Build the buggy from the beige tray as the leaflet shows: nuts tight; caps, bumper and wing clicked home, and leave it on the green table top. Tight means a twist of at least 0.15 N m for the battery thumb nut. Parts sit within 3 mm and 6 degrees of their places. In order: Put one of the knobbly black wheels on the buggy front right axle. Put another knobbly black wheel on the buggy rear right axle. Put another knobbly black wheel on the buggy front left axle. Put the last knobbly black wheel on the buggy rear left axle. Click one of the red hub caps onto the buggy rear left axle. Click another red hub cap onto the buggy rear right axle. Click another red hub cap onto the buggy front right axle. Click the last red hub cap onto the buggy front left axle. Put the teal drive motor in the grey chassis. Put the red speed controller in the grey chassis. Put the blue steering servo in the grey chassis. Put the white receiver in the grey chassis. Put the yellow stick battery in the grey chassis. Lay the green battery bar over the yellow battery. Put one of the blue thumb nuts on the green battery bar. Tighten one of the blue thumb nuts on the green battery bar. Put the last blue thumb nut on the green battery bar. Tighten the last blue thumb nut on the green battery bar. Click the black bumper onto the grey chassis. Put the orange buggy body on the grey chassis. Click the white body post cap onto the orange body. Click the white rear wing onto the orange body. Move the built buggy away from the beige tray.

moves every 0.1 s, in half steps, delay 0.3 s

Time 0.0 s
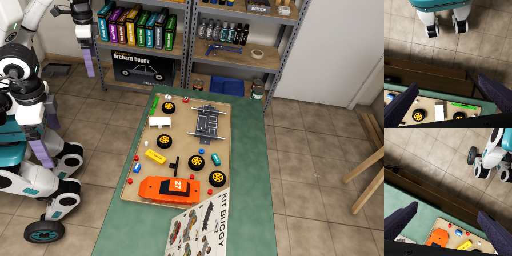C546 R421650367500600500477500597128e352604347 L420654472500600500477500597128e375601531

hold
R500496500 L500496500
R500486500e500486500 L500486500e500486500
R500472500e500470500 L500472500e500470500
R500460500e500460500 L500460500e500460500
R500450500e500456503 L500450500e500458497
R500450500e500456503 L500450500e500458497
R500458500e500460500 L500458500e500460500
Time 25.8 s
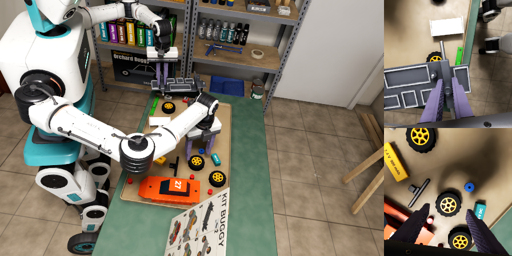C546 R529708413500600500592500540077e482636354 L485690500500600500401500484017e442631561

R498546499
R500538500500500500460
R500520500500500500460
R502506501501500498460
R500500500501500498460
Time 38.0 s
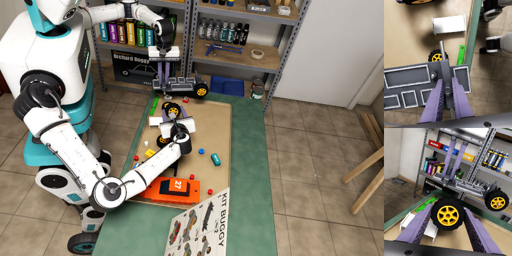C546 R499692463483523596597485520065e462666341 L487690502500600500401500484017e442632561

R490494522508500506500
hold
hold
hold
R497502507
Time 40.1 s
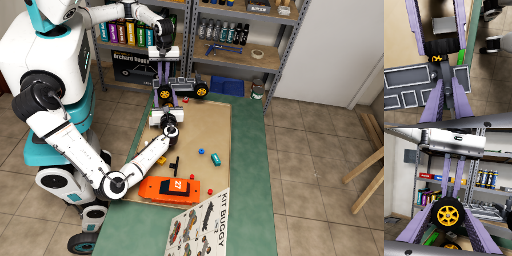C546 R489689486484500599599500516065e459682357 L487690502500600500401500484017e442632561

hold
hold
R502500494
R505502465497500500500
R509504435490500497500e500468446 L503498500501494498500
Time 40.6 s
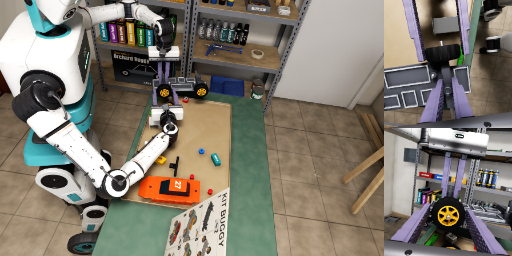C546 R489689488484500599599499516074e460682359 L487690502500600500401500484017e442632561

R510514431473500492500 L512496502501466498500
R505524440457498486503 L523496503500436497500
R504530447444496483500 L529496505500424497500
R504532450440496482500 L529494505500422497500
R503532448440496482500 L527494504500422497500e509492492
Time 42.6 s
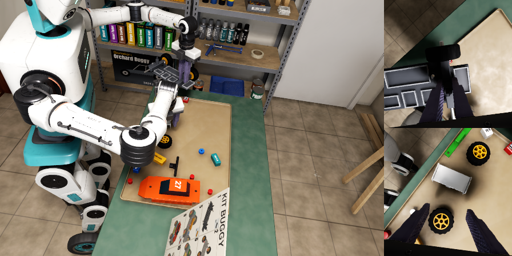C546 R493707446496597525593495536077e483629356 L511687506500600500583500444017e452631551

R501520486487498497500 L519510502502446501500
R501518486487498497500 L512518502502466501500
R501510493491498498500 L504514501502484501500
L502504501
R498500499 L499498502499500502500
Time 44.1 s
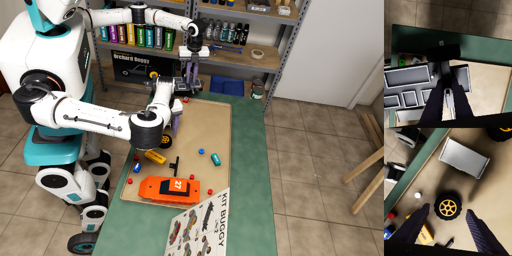C546 R494712439501600500591499540077e486626366 L519690508500600500599500517017e455631546

R500542500500500500460
R500524500500500500460
R500508500500500500460
R500500500
hold
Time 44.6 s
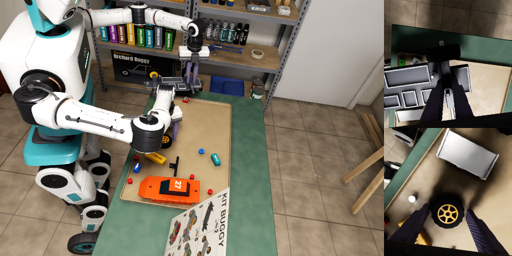C546 R494722439500600500591500540077e487632368 L519690508500600500599500517017e455631546

R499498502500500500490
R499496502502500501490
R498478509509502502490 L498498499
R496458517522504502500 L501498496
R489454530538506507500
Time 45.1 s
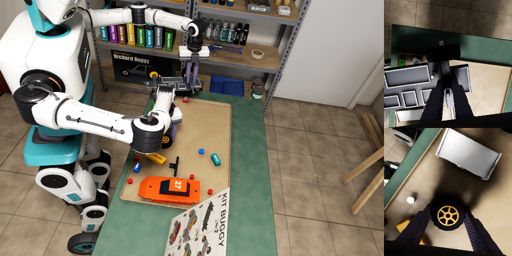C546 R494723439500600500591500540066e486632368 L519690508500600500599500517017e455631546

R483462543551508510500
R482466547557508512500
R481466549561508513500
R482464547560508515500e457538435
R484460546560508515500
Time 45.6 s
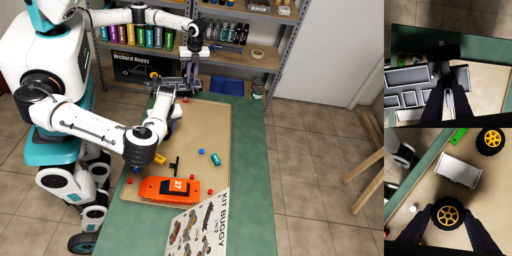C546 R492714445496596526593495535065e483633355 L519690507500600500599500517017e456631546

R484458546560508515500
R485458544560506518500
R486458543560504518500
R485458542559504516500
R484456539557504518500
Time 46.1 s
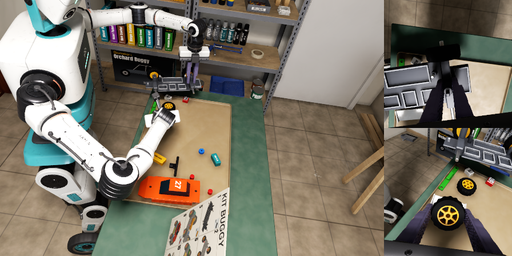C546 R487704458488566574597491524065e471645338 L519690507500600500599500517017e456631546

R484456539556504517500
R486466540546502514500
R487476541531502509500
R492488529516500505500
R497496510504500501500
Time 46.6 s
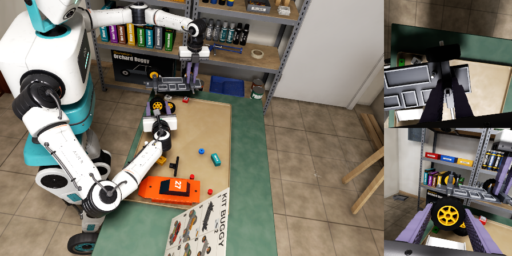C546 R483692469484515597599498517065e458670339 L519689507500600500599500517017e456631546

L498498499
hold
L497498500499500502500
hold
R499500504 L500498500
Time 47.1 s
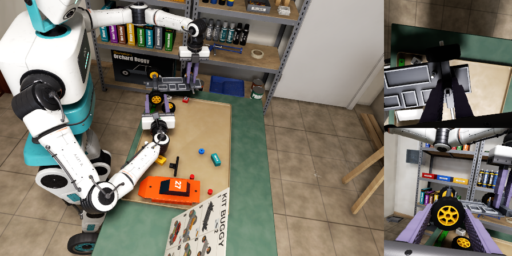C546 R481689475484500599599500516065e454678344 L519690507500600500599500517017e456631546

R498502512
R498502519502498501500
R497502523
R497500520
hold
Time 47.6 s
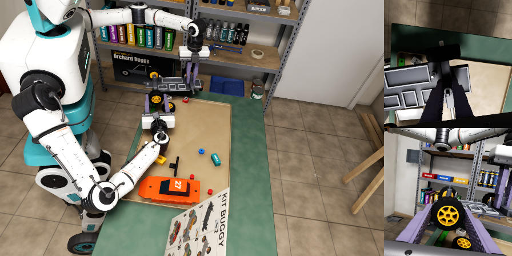C546 R481689476484500599599500516065e454678345 L519690507500600500599500517017e455631546

hold
hold
R497500513
R496500527
R495500532
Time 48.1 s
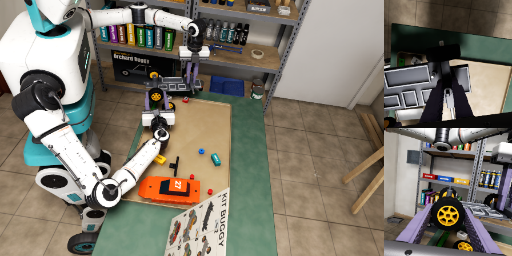C546 R481689480483500599599500517065e456680348 L519690507500600500599500517017e455631546

R496500525500500500510
R497500513500500500509
R499500504
hold
R501500496500500497500 L495498506
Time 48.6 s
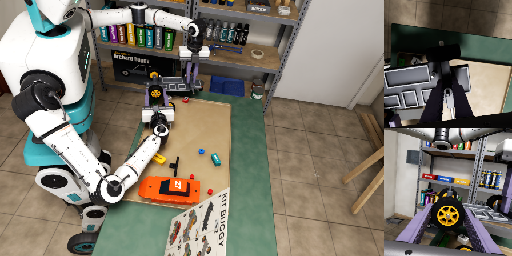C546 R479689486483499599599500517065e457681353 L519690507500600500599500516017e455631546

R505502468496502489500 L475494534
R510506446490502477500 L453490562
R513514462478498451500 L443488575
R513522490465494428500 L444488576
R518528512460488419500e582398504 L447490573
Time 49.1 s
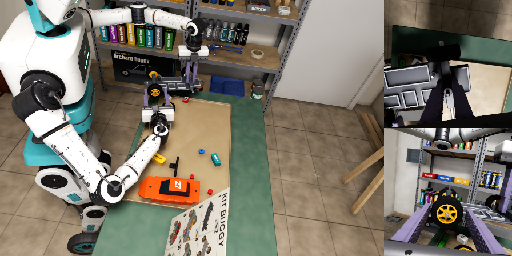C546 R480689484483501599599497517075e457680351 L517689510500600500599500517017e453631549

R518528522460482416500 L451492568
R517528527455472415500 L461504551
R520530526451466414500 L474516533
R526530526448458417500 L486514517
R527528524446452423503
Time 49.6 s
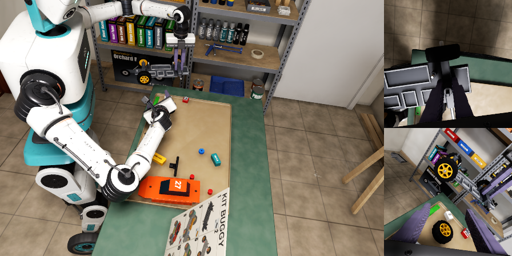C546 R484695482489539591577445533074e472658348 L502687530501600500599499517017e437631566

R525526523444446429500 L500500500
R524526522440442434500
R522524520438436443500
R521522519438434450500
R516526515446444465500
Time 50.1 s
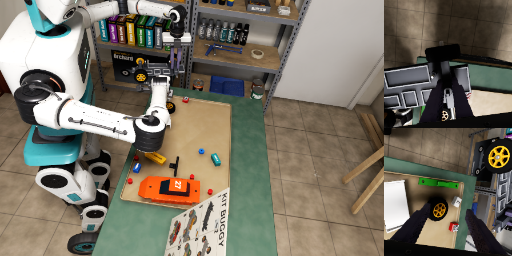C546 R490703489503580559501441580077e488633375 L499690535500600500599500517017e432632569

R510532513459460477500
R505524507479476488500
R500510503
R500502500500500500500
hold
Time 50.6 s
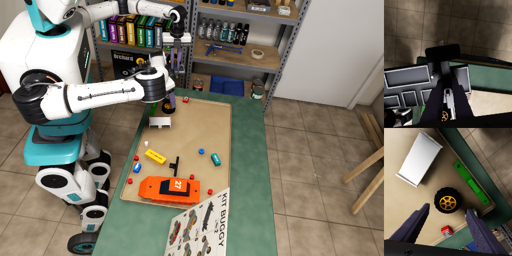C546 R495711494519596518440497580077e484623410 L499690535500600500599500517017e432632568

hold
hold
R500522500
R500546500
R500548500
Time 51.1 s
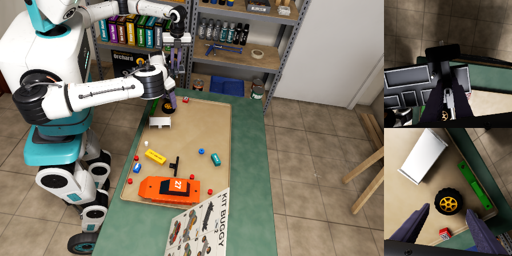C546 R495712494520597516437500578077e483624412 L499690535500600500599500517017e432632568

R500538500501500498460
R500520500501500498460
R498506499500500500460
R500500500500500500460
R500496500502502501490
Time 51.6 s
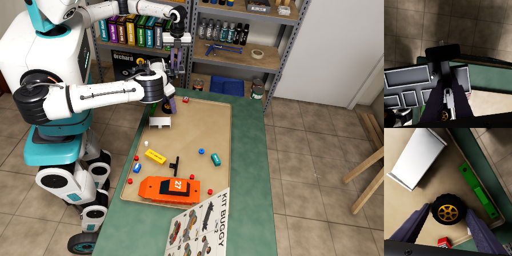C546 R495722494520597516437500578077e483629413 L499690535500600500599500517017e432632568

R505476497511512506490
R513454493521526512490
R524454486535546523500
R532462482546560535500
R536466480552566544500
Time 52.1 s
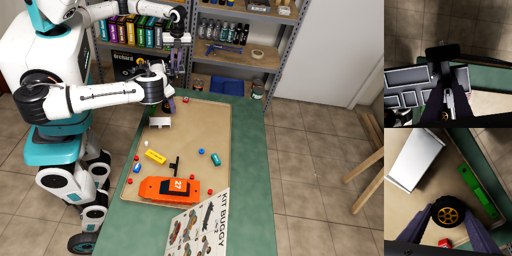C546 R496720494519596519441496580066e484629411 L499690535500600500599500517017e432632569

R538466479552566550500 L500498497
R538466479550562556500e493544397 L511496483
R538464479546560560500e485548411 L521494468500500503500
R539462477544556566500 L526492462
R537462476542550572500 L528492459
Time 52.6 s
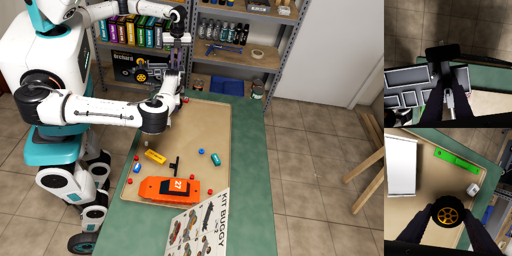C546 R504709489506586551500449586066e488634383 L499690535500600500599500517017e432632568

R537462476540544575500 L538490446
R537462476537540578500 L549490432
R537460476537534581500 L553490425
R535460479534528579500 L548492428
R524468499525518561500 L535504446
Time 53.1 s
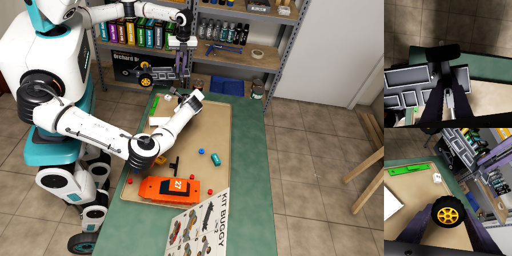C546 R515699483492558581573448544066e482650364 L507688524499600500599501517017e443632560

R512480517516510541500 L522516469
R505490517508504519500 L510514488
R501498506
hold
R497500500500500500500
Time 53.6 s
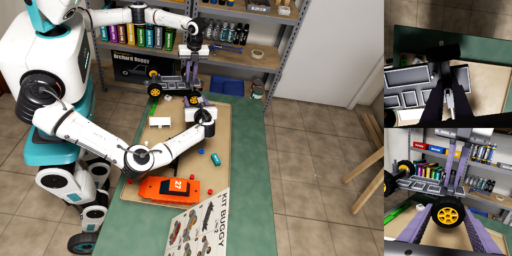C546 R523690481485527595599498516066e479660366 L519689508499600500599501517017e455631546

hold
hold
R501498508500498500500
R502498517
R498500524498498499500
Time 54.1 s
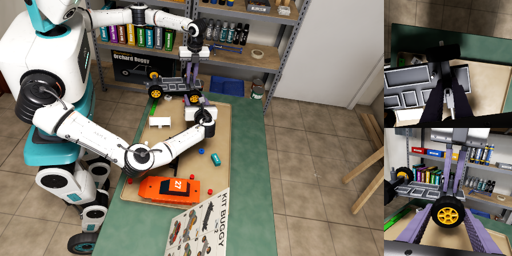C546 R523690481485525595599500516066e478661367 L519690507500600500599500517017e456632546

R494502523
R496500515
hold
hold
hold
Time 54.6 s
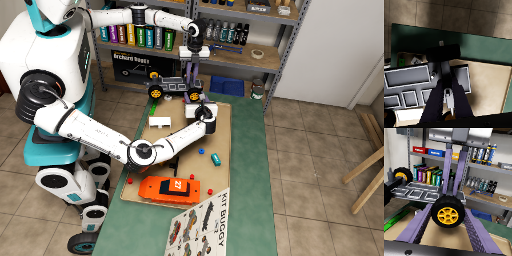C546 R523690486483526595598500517066e480661371 L519690507500600500599500517017e456632546

R497500513
R496500527
R495500532
R496498527500500500510
R497498513500500500509
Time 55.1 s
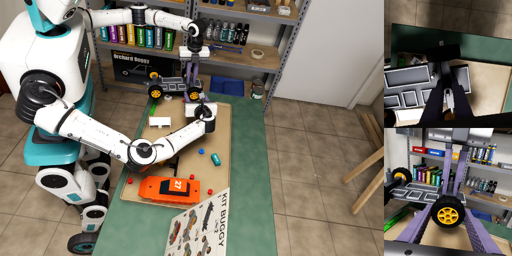C546 R522690488483526595598500517066e480661372 L519690507500600500599500517017e456632546

R499500504
R500500500
R501500493
R501502460496502505500 L497498503
R497506423489504514500 L496498505
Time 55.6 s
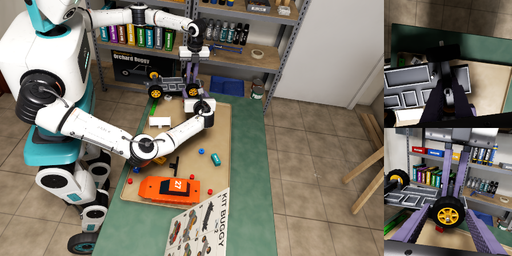C546 R521690493483526595598500518076e480661376 L519690507500600500599500517017e456632546

R478512400473508530500e495456407
R453518393459514544460
R437524387450520552460
R429526387446524554469
R428526386445528553500
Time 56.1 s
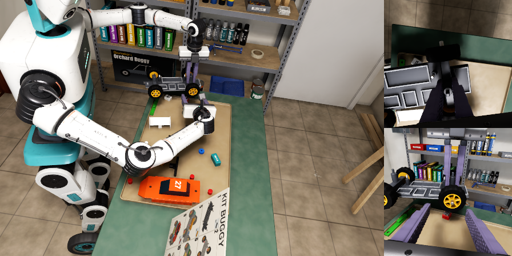C546 R520691479483534592598513513075e480656363 L519690508500600500599500517017e455632546

R428526386444532550500
R426526384444538547500
R427526383442542543500e467430455 Le503498497
R427524383442544540500e468438464
R429522381441546535500
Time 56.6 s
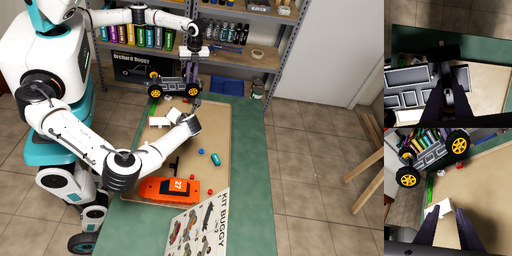C546 R502698448480567572579554471035e474635339 L519690508500600500599500517017e455632546

R429522381441548529500
R429520381440550526500
R430520380441552522500
R432520384441552516500e466500472
R446528405451542510500e477514481
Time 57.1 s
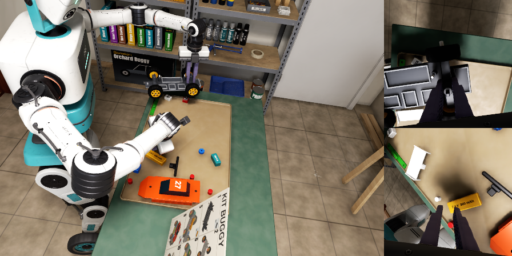C546 R482704415477590538535544417022e463620327 L519690508500600500599500517017e455632546

R463532434465530505500e489524491
R480522464482516503500
R494508488493504502500
hold
hold
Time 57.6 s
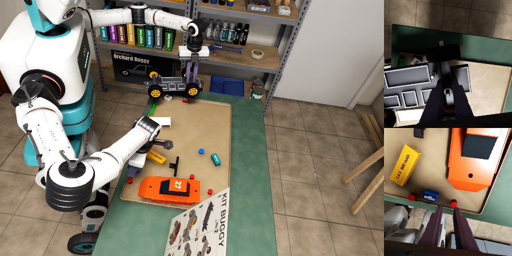C546 R467711389475597505491503400022e454622320 L519690508500600500599500517017e455632546

R501524498
R501546498
R500550500
R502540501500500500477
R500522500
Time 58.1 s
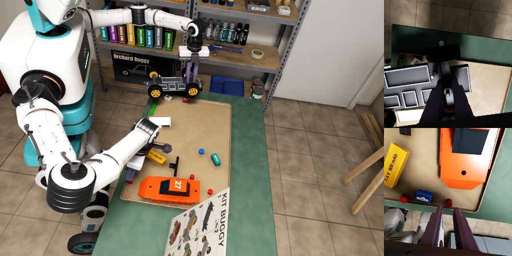C546 R466716387474597503489500401022e456624321 L519690508500600500599500517017e455632546

hold
hold
hold
hold
R502494501501498498500
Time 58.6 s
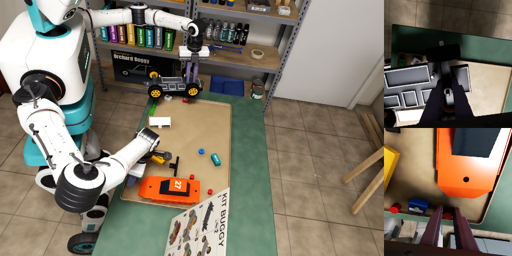C546 R466723387474596503489500401021e458626322 L519690508500600500599500517017e455632546

R504466508508492499500 L500496497
R512438520518484497500 L501496496
R531438551533468494500
R550454581547454492500e512490507 L498498499
R565466604555448485500e531498522
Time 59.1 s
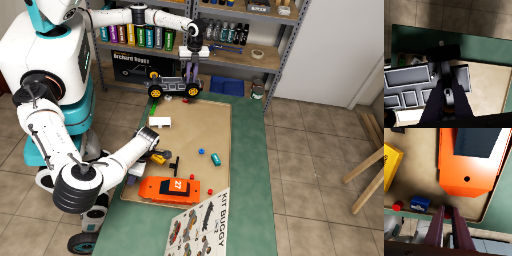C546 R467720388474597505492503400016e456625321 L519690508500600500599500517017e455632546

R572472612558448479500e537508527
R573474613558450475500
R575472611559452471500
R575472611559454465500
R575472611558458460500
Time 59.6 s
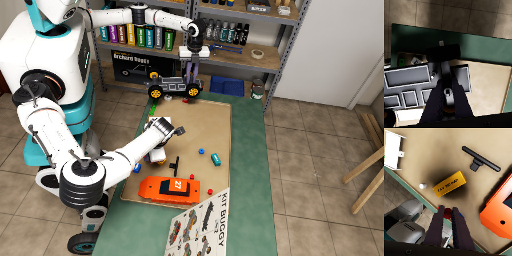C546 R480707410476590535534542416016e460624324 L519690507500600500599500517017e455631546

R575472611556462455500
R573470610556464453500
R574470609556468450500
R573470607554472449500
R571470606554476446500
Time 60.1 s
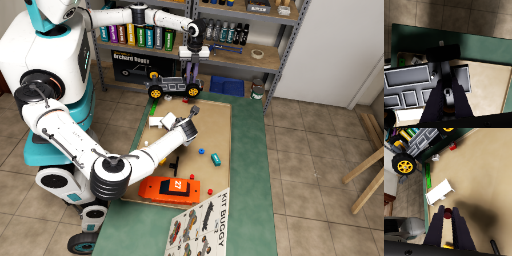C546 R503698444479565573581553475016e473639339 L519690507500600500599500517017e455631546

R567470605551482446500
R547478594539490457500
R524488578527494470500e509532569
R509496546513498484500
hold
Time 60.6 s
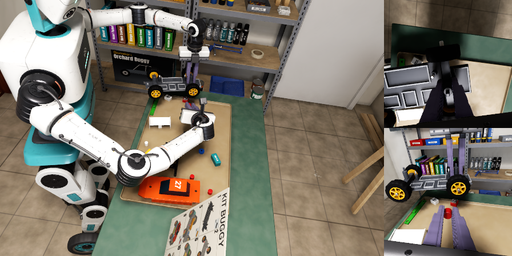C546 R520690471482535592598515513016e478655358 L519690507500600500599500517017e455631546

hold
R498500499
R499500502500500500500
hold
R499500507
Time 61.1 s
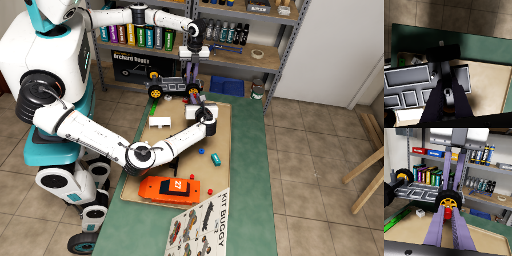C546 R523688482484526595599500517016e479659367 L519690507500600500599500517017e455631546

R497498516
R497498520
R495498522
hold
R499500504
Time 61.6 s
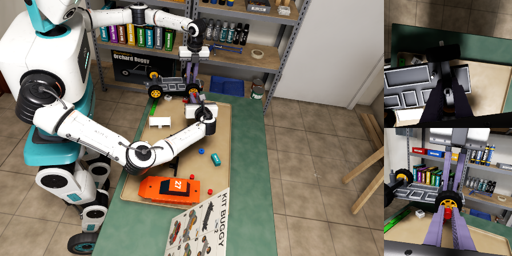C546 R523688484484526595599500517016e480659368 L519690507500600500599500517017e455631546

hold
hold
R491496508502498501500 L500496484497504500500
R485492516503496500500 L501494473494506501500
R478488524504494501500 L503492458490506500500
R474484533 L504492450488506498500
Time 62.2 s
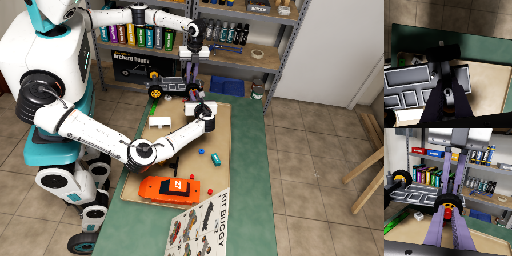C546 R522688487484526595599500517016e480660370 L519690507500600500599500516017e455631546

R471484536507492501500 L503492451
R474486536507492501500 L502494456
R485492529504496501500 L501498473490502500500
R494498521503500500500 L502502491494498501500
R500502513503500500500 L500502503497496500500
